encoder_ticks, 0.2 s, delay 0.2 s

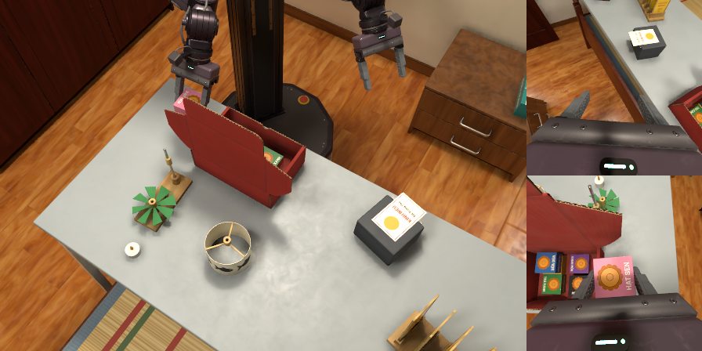R joints -43 33 -15 132 55 -70 33, 282 -346 161, 30 -37 -88, -79 -61 -1, 63. L joints -12 17 -38 121 46 -62 -6, 446 120 204, 64 0 -77, 0 -100 0, 88. Torso joints 882. Base. Camera 1115 -486 1205, -47 19 -87, 40 91 -2
1562,2425,1877,3545,2675,1250,2426,63,1915,2242,1615,3420,2575,1345,1981,88,882,0,0,2048

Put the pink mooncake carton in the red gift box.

1917,2533,1585,3379,2717,1096,2605,54,1911,2243,1616,3422,2574,1347,1982,88,883,0,0,2048
